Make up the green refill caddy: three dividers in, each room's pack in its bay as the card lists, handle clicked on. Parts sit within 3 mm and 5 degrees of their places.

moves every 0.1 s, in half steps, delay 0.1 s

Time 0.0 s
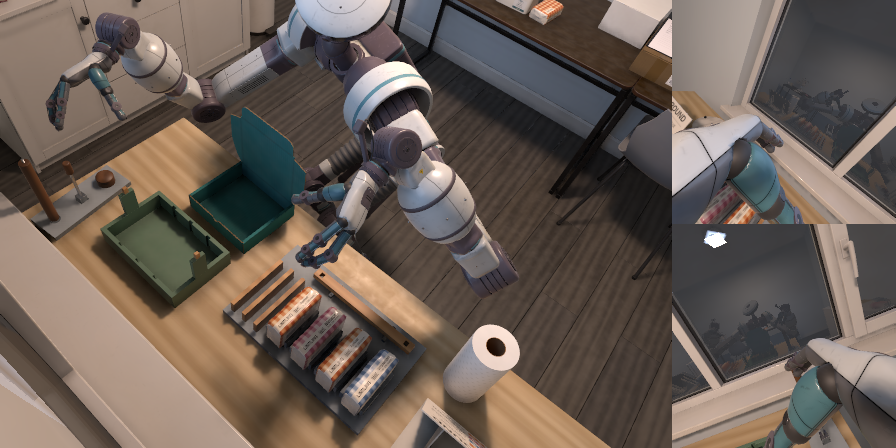C554 R376736487529556422411487457119t521486652i530630654m506630655e425806589 L508713398417555490487499599119t521513652i530370654m506370654e628766412

hold
R500496500 L500496500
R500488500e498486507 L500488500e490498497
R500474500e498472512 L503476501e485492495
R501462502e499460513 L503466501e486480497
R503456501e500454511 L501458502500500500500e487468494
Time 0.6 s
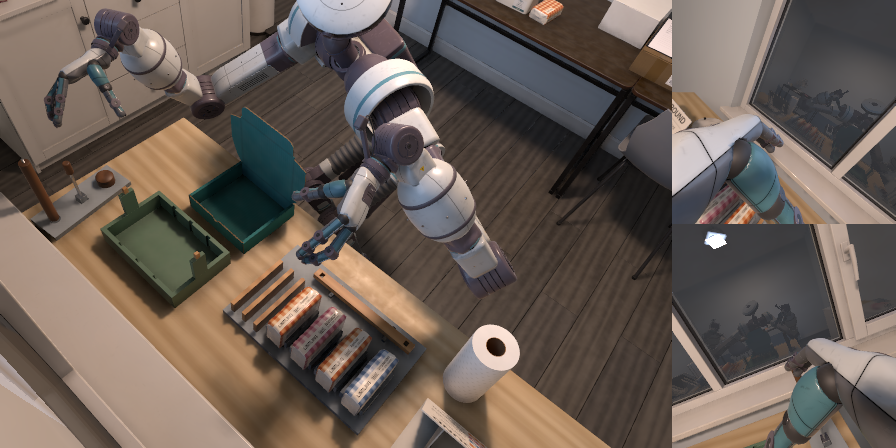C554 R376732487529556422411487457119t521486652i530630654m506630655e425803590 L509709399417555490487499599119t521513652i530370654m506370654e626765411

R503446501e497446510 L500448500e486458493
R500442500e496444506 L500442500e487452490
R500448500e498448507 L500448500e491456493
R500456500e501452508 L498456501e492460497
R500454500e500452506 L500454500e495460498
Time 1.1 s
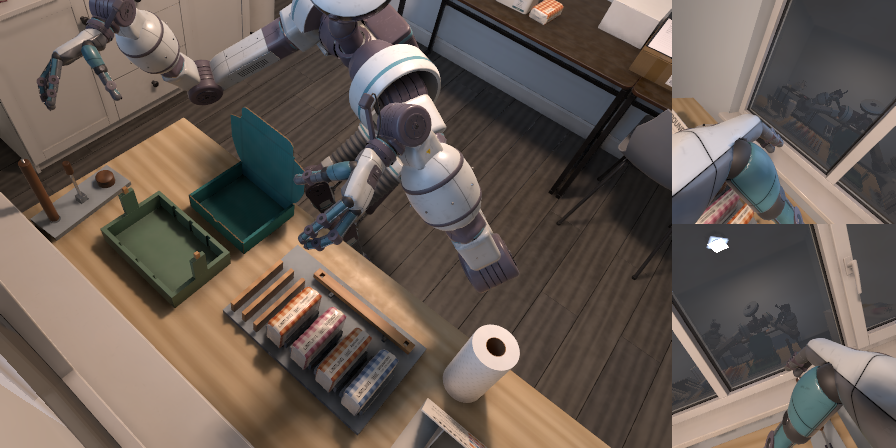C554 R376718487529556422411487457119t521486652i530630654m506630655e424789592 L509696399417555490487499599119t521513652i530370654m506370654e623755410

R500454500499500503500e502454506 L500456500e495462498
R500456500e502454506 L500454500e495462498
R498456501e502454506 L500456500e495462498
R498452501e500450504 L500452500498500501500e495458498
R500456500e502452506 L501456502e496462500
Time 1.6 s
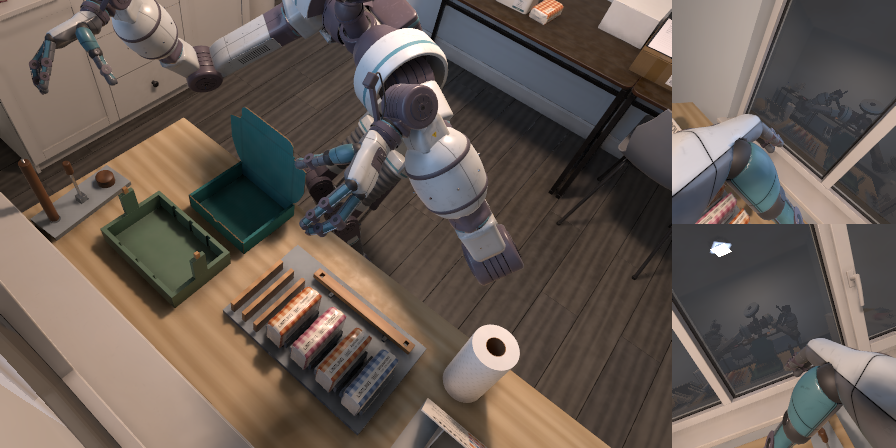C554 R376706487528556422411485457119t521486652i530630654m506630655e425777594 L509684399417555490487499599119t521513652i530370654m506370654e621744409

R500456500e502452506 L501456502e496462500
R500454500e502452506 L500456500e493462498
R500456500e504452505 L500456500e493462498
R502456499e504450505 L500456500e494460500
R502458499e507452506 L500458500e496462501
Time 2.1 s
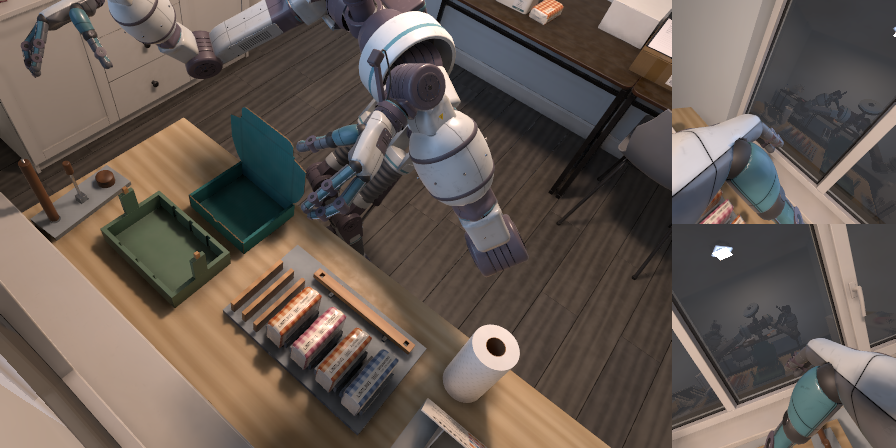C554 R376694487528556422411485457119t521486652i530630654m506630655e425764595 L509672399417554490487499599119t521513652i530370654m506370654e620734408

R501458502e507452508 L500458500e494462502
R500458500e508450510 L500458500e492464501
R500460500e508448510 L498460501e490466502
R499472498e513456512 L498468501e491474506
R497484499501500497500e518464512 L497480499502500499500e490484508
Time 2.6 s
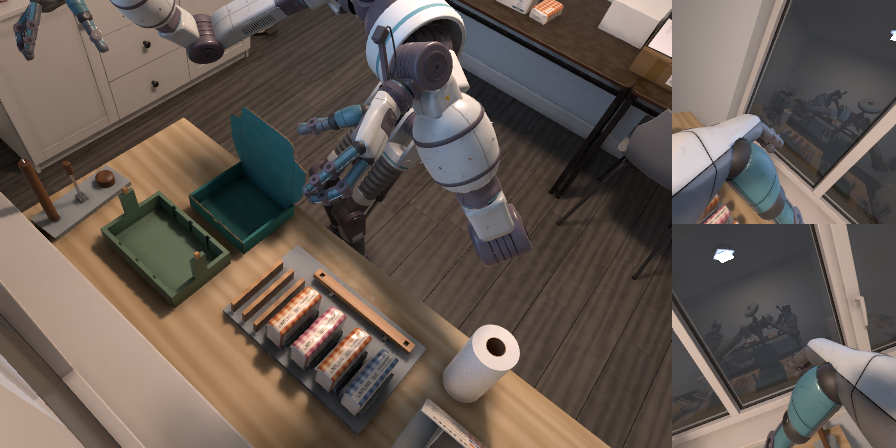C554 R376683487528556422411485457119t521486652i530630654m506630655e428749598 L509661399417554490487499599119t521513652i530370654m506370654e618723409

R497498499e513480510 L497492499e487496505
R498506501 L497502497e490504502
Le496502500
hold
hold
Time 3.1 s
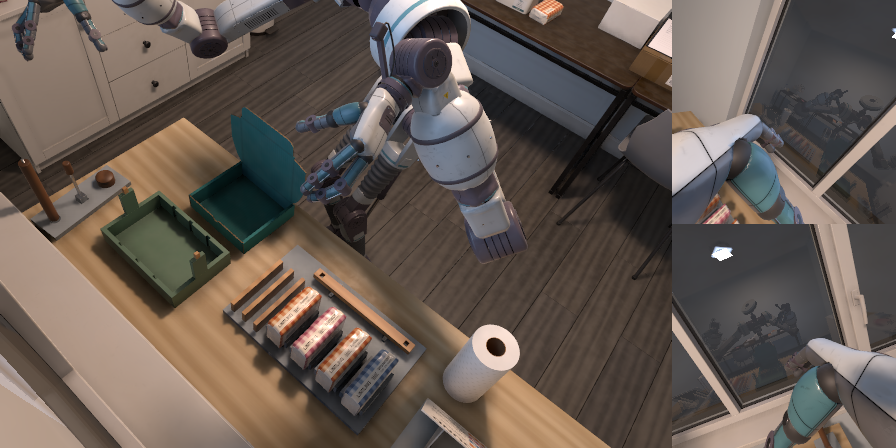C554 R376684487529556422411487457119t521486652i530630654m506630655e429747599 L508661398417555490487498599119t521513652i530370654m506370654e616723410

hold
hold
Li501500500
Li502500500m502500500
Li503500500m503500500
R500498500
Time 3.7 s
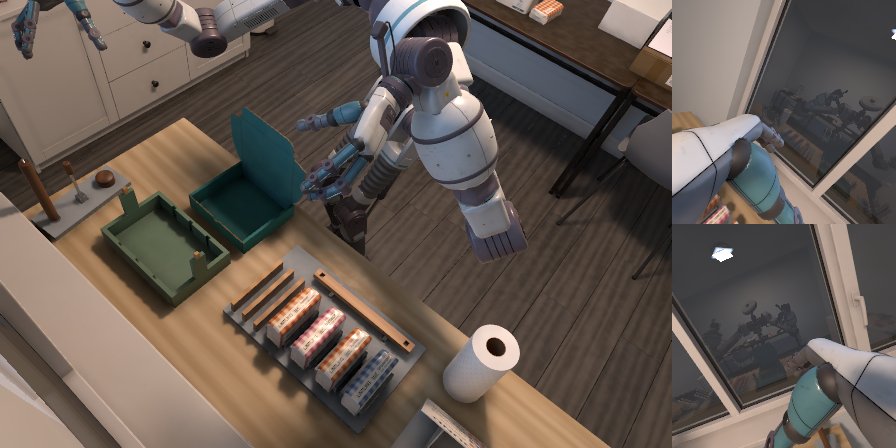C554 R376684487529556422411487457119t521486652i530630654m506630655e429747599 L508660398417555490487499599119t521514652i531371654m507370654e616723410

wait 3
Li501500500
R500486500 L500498500t500497501i501506501m500503500
R500462500 L500496500t500494501i500510501m500507500
R500434500 Lt500491501i500511500m500510500
R500414500 Lt500489501i500510500m500511500
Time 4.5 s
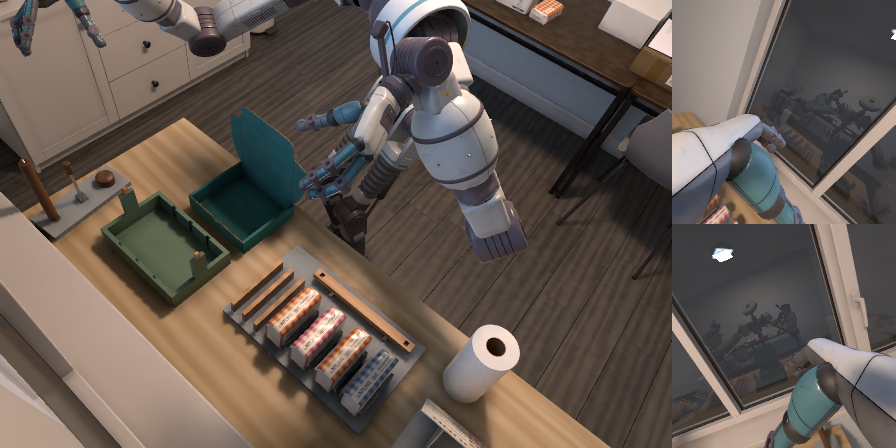C554 R376680487529556422411487457119t521486652i530630654m506630655e428745598 L508660398417554490487499599116t522511653i534377655m509373654e616723410

R502410499 Lt500489500i500510500m500511500
R502424499 L500498500t500489500i500511500m500511500
R500454500 Lt500490500i500511500m500511500
R500478500 Lt500490500i500511500m500511500
Lt500489500i500511500m500511500
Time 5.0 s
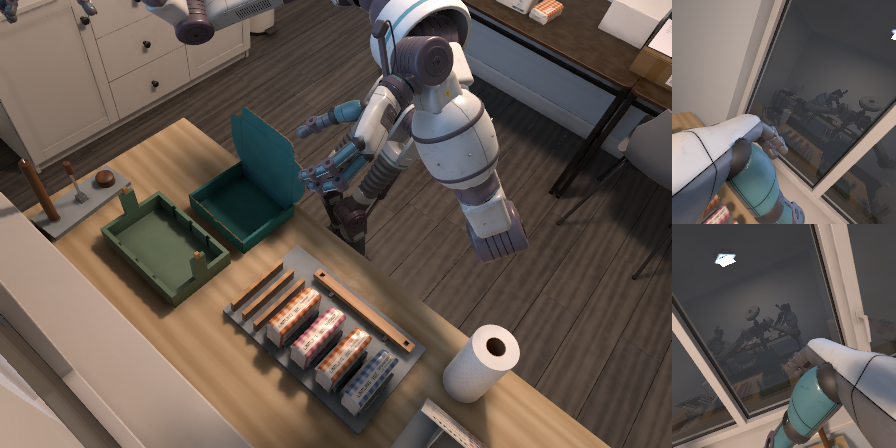C554 R376661487529556422411487457119t521486652i530630654m506630655e421732594 L508660398417554490487499599081t522494653i533394655m509391654e616722410

Lt500490500i500511500m500511500
Lt500491500i500511500m501511500
Lt500491500i500511500m501511500
R500500500 Lt500491500i500511500m500511500 B500500505
Lt500490500i500511500m500511500 B498502517
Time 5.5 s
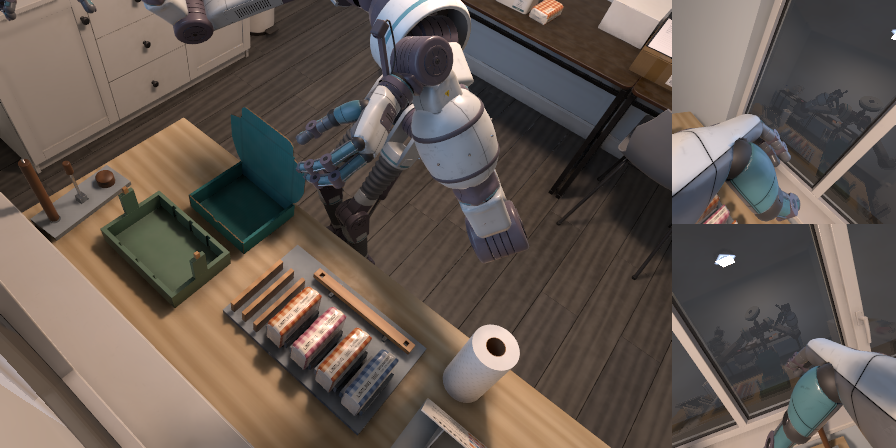C554 R376661487529556422411487457119t521486652i530630654m506630655e421731593 L508660398417554490487499599049t522479654i533411655m509408655e616722410

Lt500490500i500505500m500511500 B496503534
L506500498t500489500i500505500m500505500 B495505550
L509500497500500500500t500497500i500501500m500501500 B494506563
Lt500491497i499507498m499505498 B493507570
Lt500498500i500501500m500502500 B492506571
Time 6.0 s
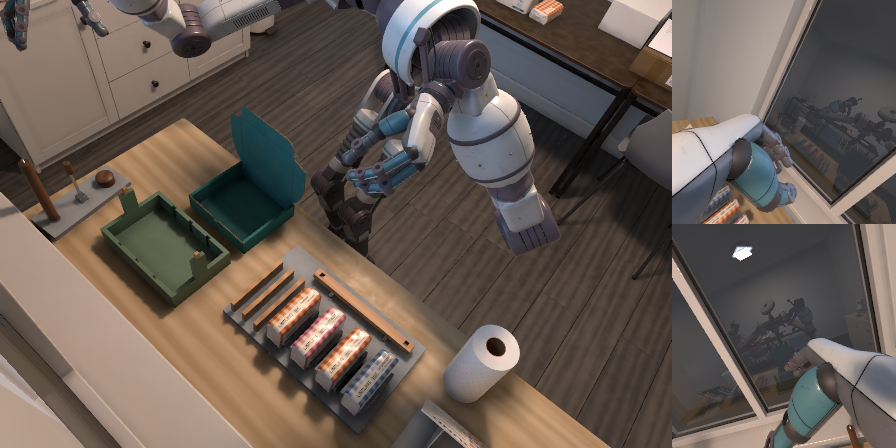C554 R390661462539556427417487446119t521486652i530630654m506630655e421731573 L534660392419555479474499597024t522465654i534422655m509420655e639722417

Lt500498500m500501500 B492506568
Lt501489498i500504499m500504499 B493505560
Lt499500500i500499500m500500501 B495504548
Lt500497500i500501500m500501500 B497503532
Lt499505502i500496501m500498501 B499502515
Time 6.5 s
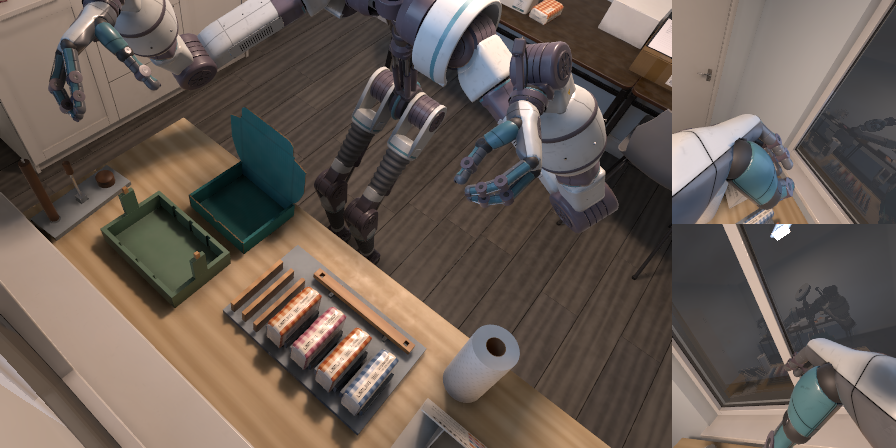C554 R424660425555556438432487428119t521486652i530630654m506630655e428731540 L580660389426554461453499588011t522457652i533426654m509425654e676722437

Lt500502501
hold
hold
hold
hold
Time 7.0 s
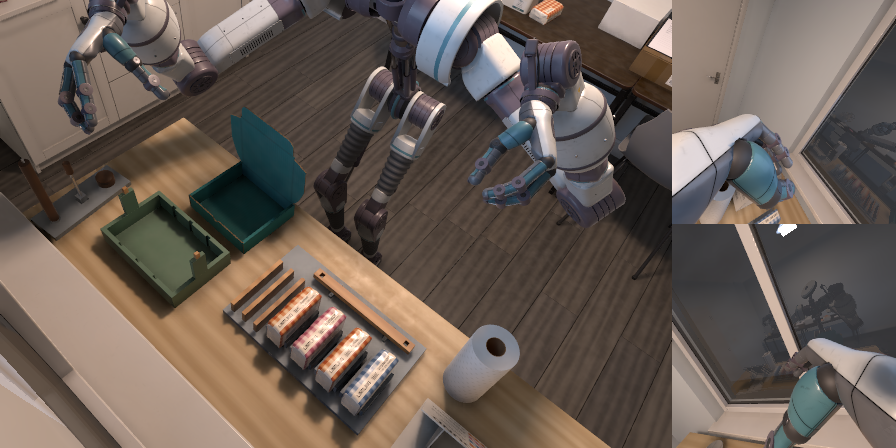C554 R427661421556556439433487427119t521486652i530630654m506630655e430731536 L584660389427555459451499587018t521461653i533423655m509423655e680722440

hold
hold
hold
hold
hold
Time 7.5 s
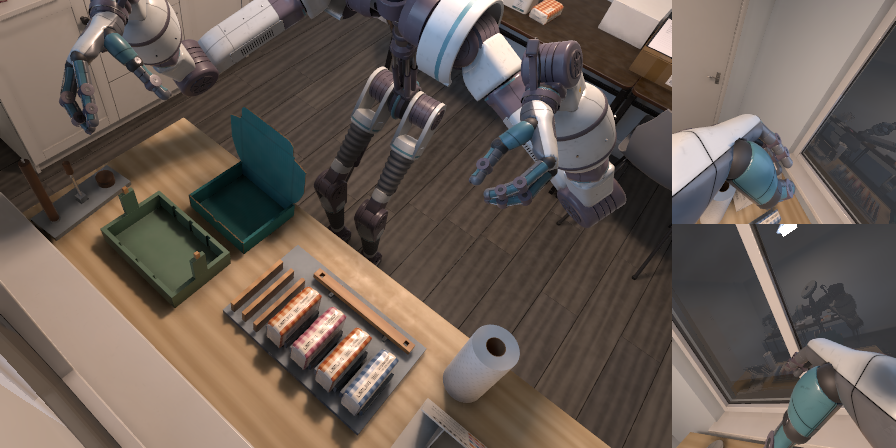C554 R428661421556556439433487427119t521486652i530630654m506630655e430731536 L584660389427555459451499587018t521461653i533422655m509423655e680722440

E493502
E471509
E439520
E411529
E399533
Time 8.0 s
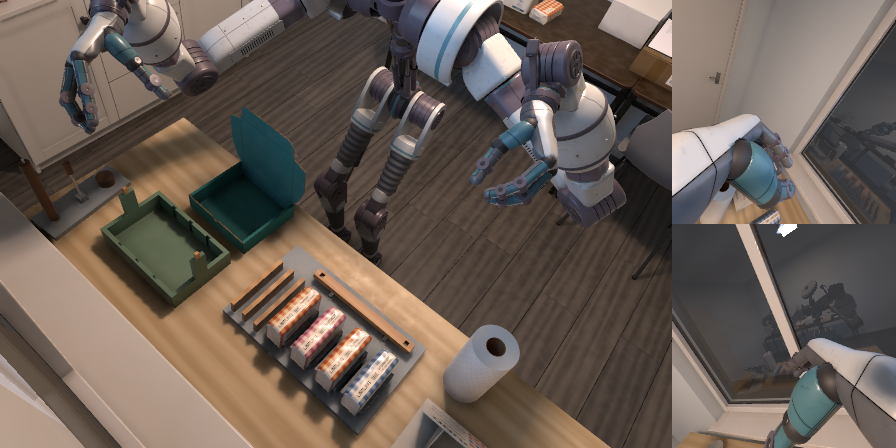C554 R428661421556556439433487427119t521486652i530630654m506630655e430731536 L585660389427555459451499587018t521461653i533422655m509423655e680722440

E409529
E438520
hold
hold
hold
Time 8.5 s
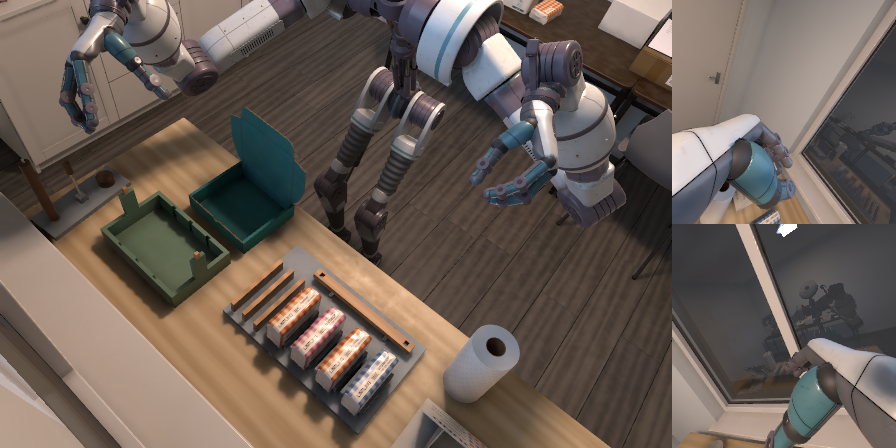C554 R428661421556556439433487427119t521486652i530630654m506630655e430731536 L585660389427555459451499587018t521461653i533422655m509423655e680722440

hold
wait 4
L496502500499502498500
L488506500501504497500
L483508498500508496500e493502495
L477510499501510493500e491506491
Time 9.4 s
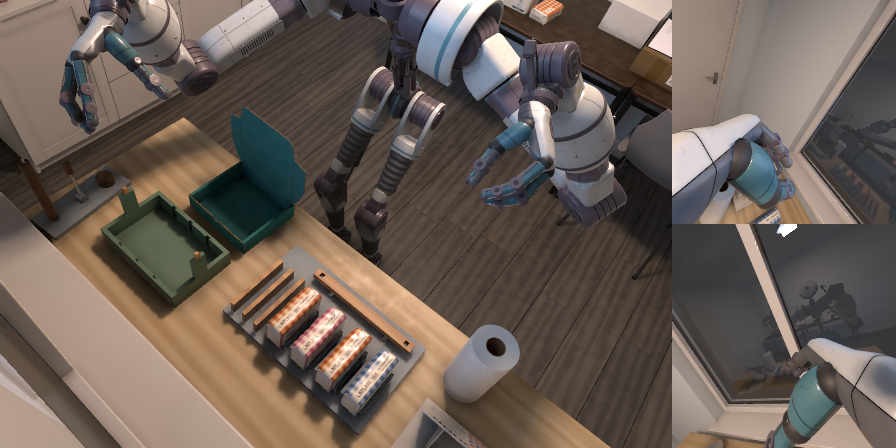C554 R428661421556556439433487427119t521486652i530630654m506630655e430731536 L583661389427556461452499588018t521461653i533422655m509423655e680722440

L472514499500512491500e488506491
L466518501499516489500e486504492
L460522502499518489500e483508489
L454522503498522488500e482504487
L449524503497524486500e481504486
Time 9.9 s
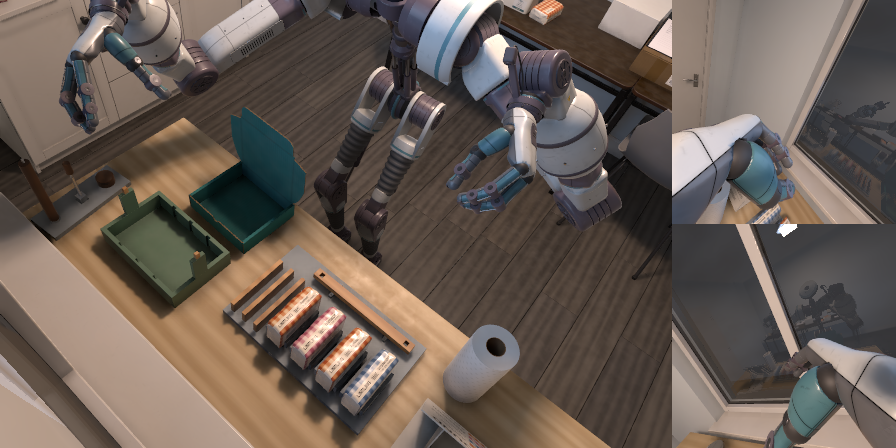C554 R428661421556556439433487427119t521486652i530630654m506630655e430731536 L574665389428562470465504593018t521461653i533422655m509423655e677723437

L443528504498526485500e478504485
L438530507497528483500e474506482
L435530511495532482500e471506482
L432534513495534482500e473508481
L429536517493536483500e471506482
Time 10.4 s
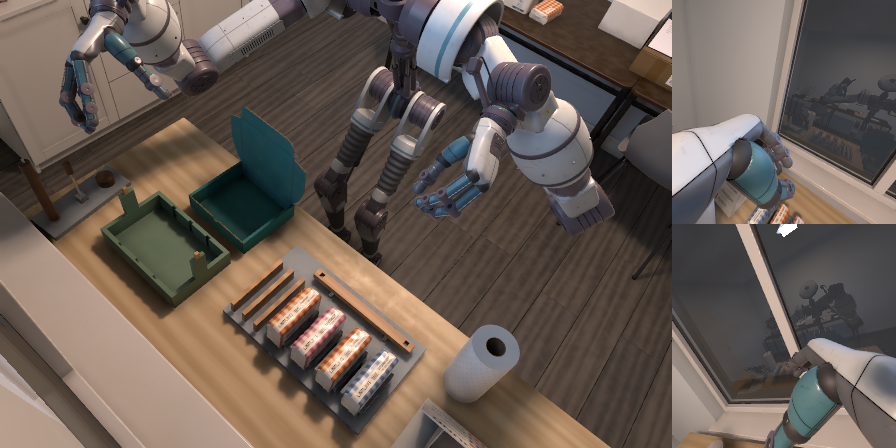C554 R428661421556556439433487427119t521486652i530630654m506630655e430731536 L559673392433573486490510599018t521461653i533422655m509423655e671723433

L426538519492536482500e468504479
L421540523490540483500e463502479
L421540526489542481500e462500478
L421542530489542481500e461500476
L420542533488544482500e461496476
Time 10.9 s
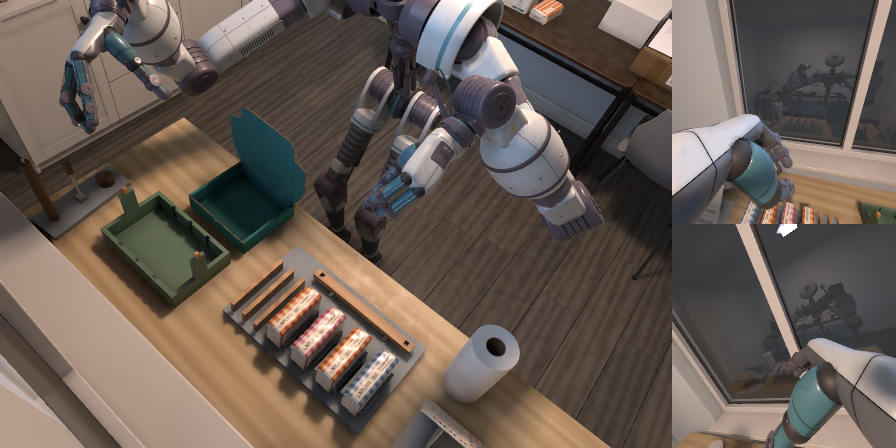C554 R428661421556556439433487427119t521486652i530630654m506630655e430731536 L540684397445584501526517595018t521461653i533422655m509423655e663722427

L419546536486546483500e464494477
L422546537486546483500e464490477
L424548540486546483500e461488476
L428548543484548484500e465486478
L430550543482548485500e465484478
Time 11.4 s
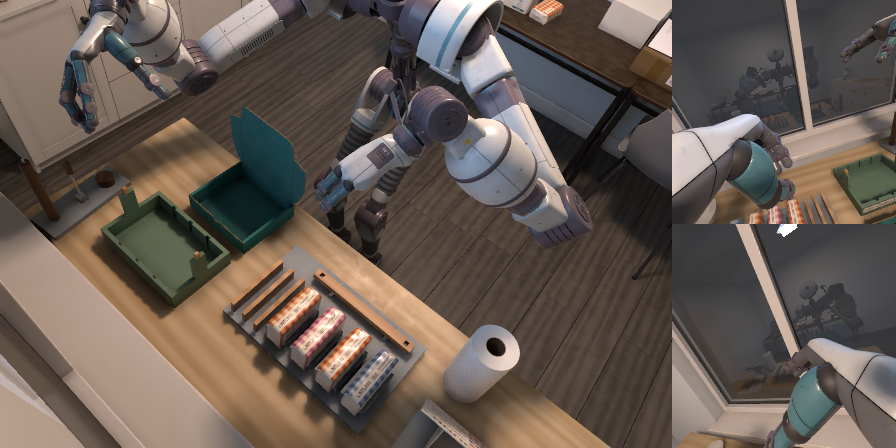C554 R428661421556556439433487427119t521486652i530630654m506630655e430731536 L520697407463593508564519574018t521461653i533422655m509423655e653719420

L434550541483548486500e468480479
L437554542483546486500e468476479
L441554542482546487500e468474479
L447556541482546487500e468472479
L452556538483546489500e469472481
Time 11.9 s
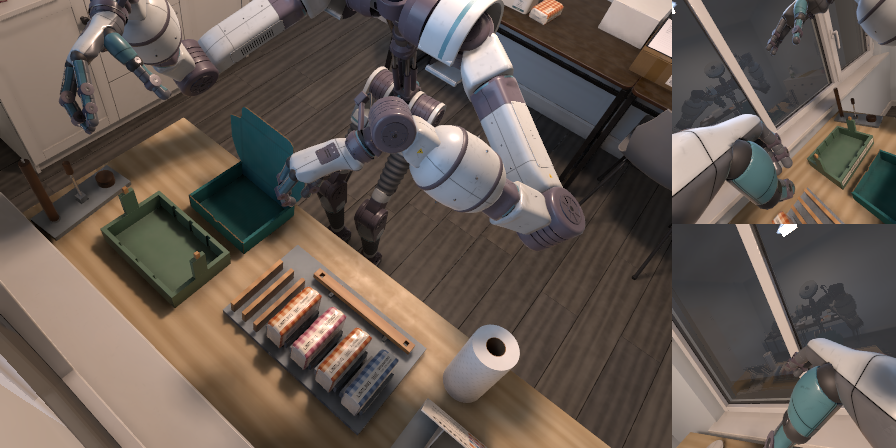C554 R428661421556556439433487427119t521486652i530630654m506630655e430731536 L505711418480598504591517538018t521461653i533422655m509423655e643713414

L457556533483544489500e471468482
L461556533483542489500e472466483
L467556527483540491500e473466485
L472556525483540491500e476466486
L478558522483538491500e477466488
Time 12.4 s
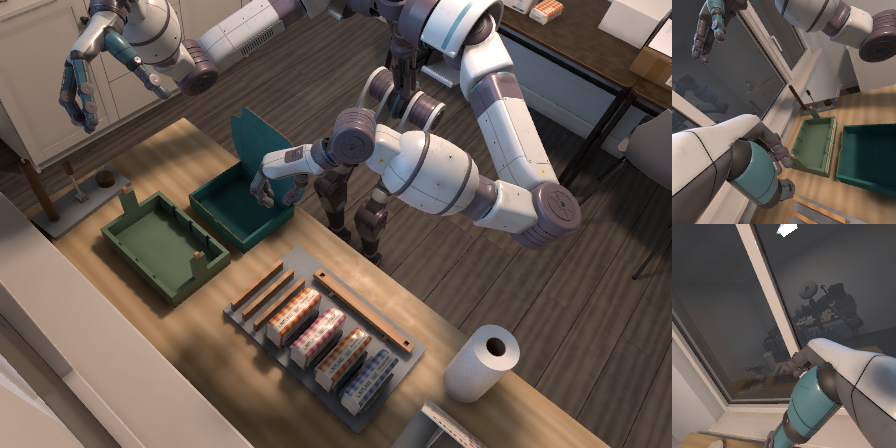C554 R428661421556556439433487427119t521486652i530630654m506630655e430731536 L495726425490599494600509499018t521461653i533422655m509423655e634705409

L481554515483536491500e477462488
L485554511484534493500e478462489
L490554508484532493500e483464489
L493550504485528494500e484464493
L498548501487526493500e485466494
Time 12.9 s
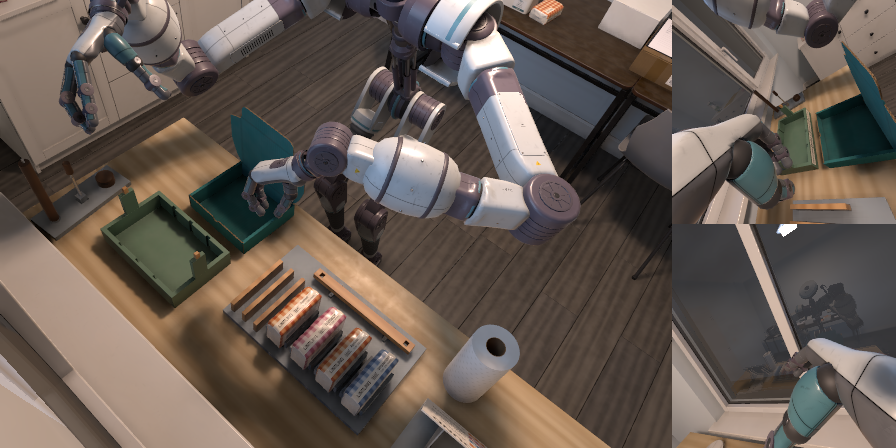C554 R428661421556556439433487427119t521486652i530630654m506630655e430731536 L491740428495598481595499468018t521461653i533422655m509423655e628696406

L501544497487526493500e485466494
L504544495489524492500e487468493
L504538491490522494500e488470495
L506534490490520494500e491470496
L508532489491518496500e492472498
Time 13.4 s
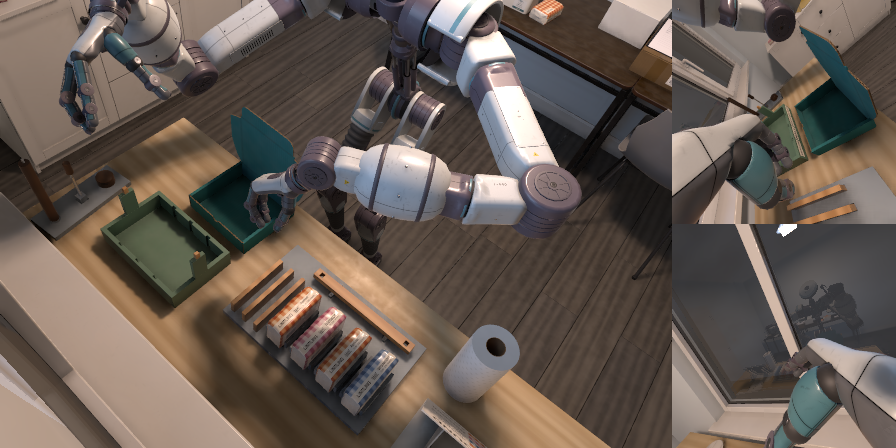C554 R428661421556556439433487427119t521486652i530630654m506630655e430731536 L491751426495596471585489449018t521461653i533422655m509423655e625687404

L509530488491516496500e495476498
L508524489491514496500e495478498
L508522489493510495500e495480498
L507520492495510496500e495482498
L506514490496508497500e497484499
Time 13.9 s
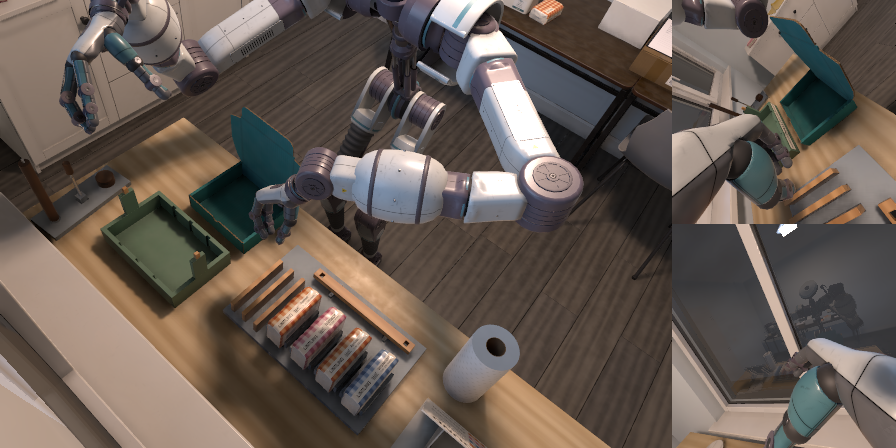C554 R428661421556556439433487427119t521486652i530630654m506630655e430731536 L493758423495593465578482440018t521461653i533422655m509423655e623681404

L505512493496506497500e497488499
L504508495497504499500e500492500
L503506498e498494501
hold
hold
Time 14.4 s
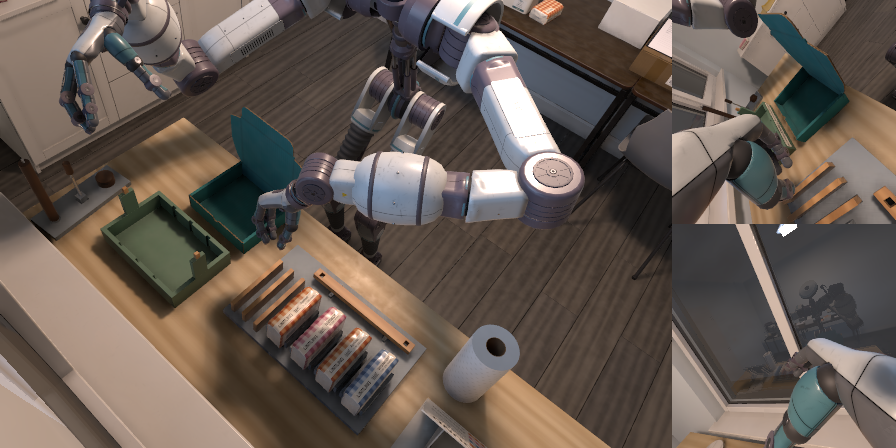C554 R428661421556556439433487427119t521486652i530630654m506630655e430731536 L494760421494593463575480437018t521461653i533422655m509423655e623678404

hold
L497516495
L493534492
L491556489
L488566486
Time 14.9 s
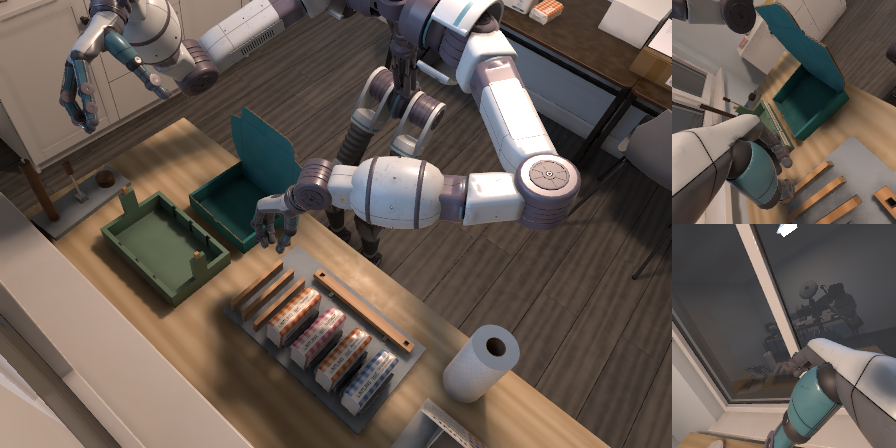C554 R428661421556556439433487427119t521486652i530630654m506630655e430731536 L494765421494593463575480437018t521461653i533422655m509423655e622680404

L487570484e476528498
L488566486498502501500
L489554488
L493538492
L495520496500500500500
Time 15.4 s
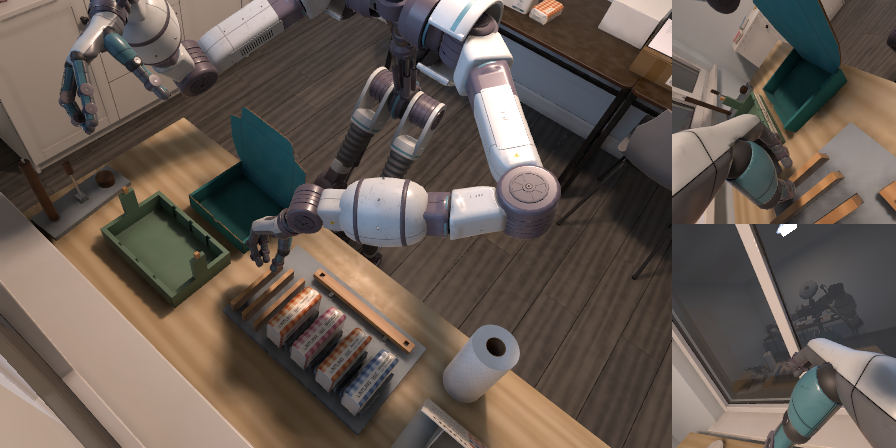C554 R428661421556556439433487427119t521486652i530630654m506630655e430731536 L491781417494592462575479437018t521461653i533422655m509423655e616687403

L500508500
hold
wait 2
L495514498
L491528496498500501500
L489540497497498499500
